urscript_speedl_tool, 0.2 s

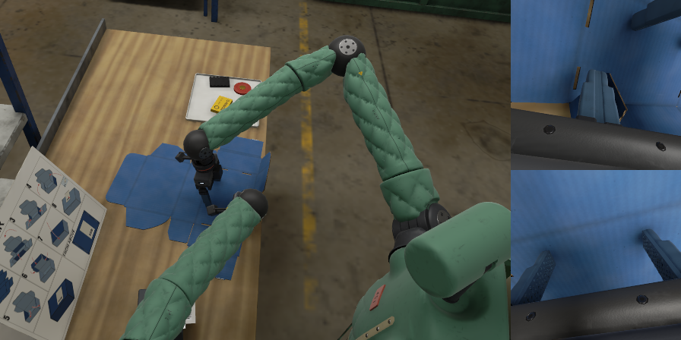R -27 1142 858, 22 98 -4, 18 0 98, 100. L 33 1108 731, -21 90 38, 16 -35 92, 0. Base. Camera 2019, 7 76 64, 100 -10 0

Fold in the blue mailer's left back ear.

speedl(in_tool([-0.057, 0.062, -0.024, -0.01, 0.27, -0.04]), a=5) # right
rq_move(23) # right
speedl(in_tool([0.117, -0.144, -0.003, 0.25, -0.20, 0.03]), a=5) # left
rq_move(255) # left
set_base([0.000, -0.001, -0.01])
